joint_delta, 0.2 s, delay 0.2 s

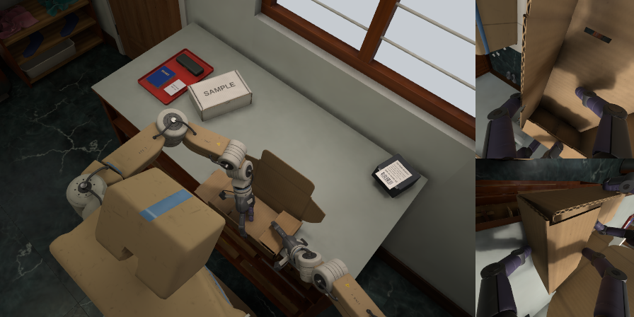R joints 81 44 -107 117 -27 -21 62, 399 -103 50, 34 57 -75, -1 80 61, 83, tips 0 -46 146, 0 53 146. L joints 89 10 -108 82 -50 22 13, 350 9 36, -25 -43 -87, 84 35 -42, 68, tips 0 42 146, 0 -43 147. Torso joints 500. Base. Camera -29 -242 1227, 40 33 -85, 67 -74 2

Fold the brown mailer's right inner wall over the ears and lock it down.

R527464498490439493542478t500504500i500489501 L488496494480504515490512t500516500i500503500
